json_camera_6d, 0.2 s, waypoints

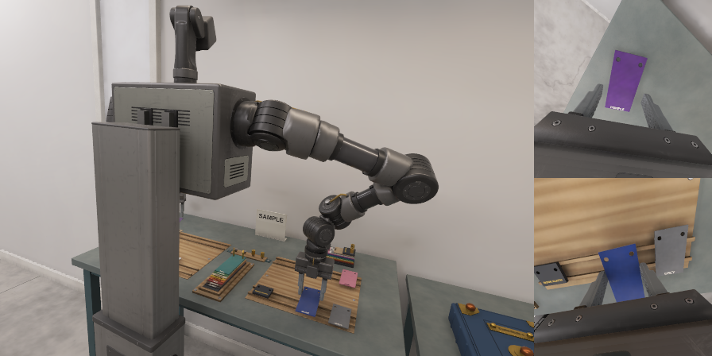R 139 361 883, -7 97 21, 94 14 -31, 57. L -503 197 1531, -7 98 21, 100 7 1, 68. Base. Camera 1437, 7 -98 -21
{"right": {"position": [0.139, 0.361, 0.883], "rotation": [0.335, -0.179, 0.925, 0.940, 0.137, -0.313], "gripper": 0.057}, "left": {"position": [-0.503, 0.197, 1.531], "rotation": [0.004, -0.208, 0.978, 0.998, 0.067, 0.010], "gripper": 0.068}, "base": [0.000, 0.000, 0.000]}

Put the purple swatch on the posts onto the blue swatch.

{"right": {"position": [0.118, 0.321, 0.915], "rotation": [0.338, -0.173, 0.925, 0.939, 0.135, -0.318], "gripper": 0.047}, "left": {"position": [-0.503, 0.197, 1.531], "rotation": [0.004, -0.208, 0.978, 0.998, 0.066, 0.010], "gripper": 0.068}, "base": [0.000, 0.000, 0.000]}
